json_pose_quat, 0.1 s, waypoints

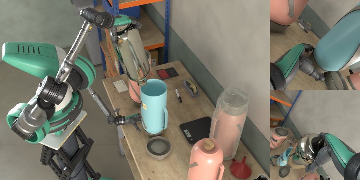R 329 195 1687, 18 24 -95, 26 92 28, 96, tips 16 -18 120, 22 115 118, 4 112 122, -12 112 119, -28 110 98. L 338 342 952, 97 -17 -18, -17 -98 1, 96, tips 15 16 121, 21 -108 123, 4 -110 123, -12 -111 120, -28 -107 100. Camera 890 -788 2393, -35 65 -67, 90 44 -4
{"right": {"position": [0.329, 0.195, 1.687], "rotation": [0.075, 0.144, 0.978, 0.132], "gripper": 0.096, "thumb": [0.016, -0.018, 0.120], "index": [0.022, 0.115, 0.118], "middle": [0.004, 0.112, 0.122], "ring": [-0.012, 0.112, 0.119], "little": [-0.028, 0.110, 0.098]}, "left": {"position": [0.338, 0.342, 0.952], "rotation": [0.061, 0.767, -0.062, 0.636], "gripper": 0.096, "thumb": [0.015, 0.016, 0.121], "index": [0.021, -0.108, 0.123], "middle": [0.004, -0.110, 0.123], "ring": [-0.012, -0.111, 0.120], "little": [-0.028, -0.107, 0.100]}}

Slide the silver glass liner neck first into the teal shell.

{"right": {"position": [0.329, 0.203, 1.681], "rotation": [0.074, 0.147, 0.977, 0.133], "thumb": [0.013, 0.009, 0.125], "index": [0.018, 0.090, 0.124], "middle": [0.006, 0.097, 0.124], "little": [-0.028, 0.111, 0.097]}, "left": {"rotation": [0.061, 0.767, -0.063, 0.636], "index": [0.021, -0.110, 0.122], "middle": [0.004, -0.111, 0.124], "ring": [-0.012, -0.110, 0.120], "little": [-0.028, -0.109, 0.099]}}
